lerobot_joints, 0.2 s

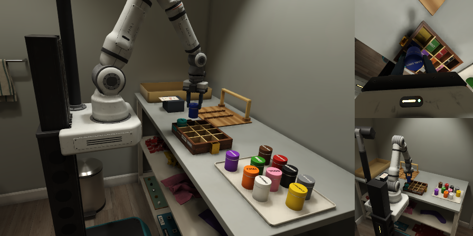R joints -6 20 128 0 32 -40, 459 38 144, 0 0 -100, 71 -70 0, 48. Torso joints 591. Base. Camera -27 -955 497, 35 87 -36, 93 -36 4
{"j1.pos": -5.5, "j2.pos": 20.4, "j3.pos": 128.0, "j4.pos": -0.3, "j5.pos": 31.7, "j6.pos": -39.7, "grip.pos": 43, "t1.pos": 590.9, "forward.pos": 0.0, "left.pos": 0.0, "turn_left.pos": 0.0}

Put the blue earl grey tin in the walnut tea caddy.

{"j1.pos": -5.5, "j2.pos": 22.3, "j3.pos": 128.4, "j4.pos": -0.3, "j5.pos": 29.4, "j6.pos": -39.7, "grip.pos": 39, "t1.pos": 590.8, "forward.pos": 0.0, "left.pos": 0.0, "turn_left.pos": 0.0}
